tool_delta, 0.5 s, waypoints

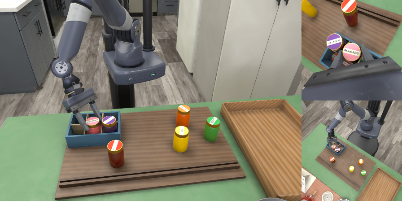R -214 562 639, 44 82 -36, -63 0 -77, 53. Base. Camera 662, 0 58 81, 100 0 0

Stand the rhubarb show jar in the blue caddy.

R499500500501499500517 B500500501
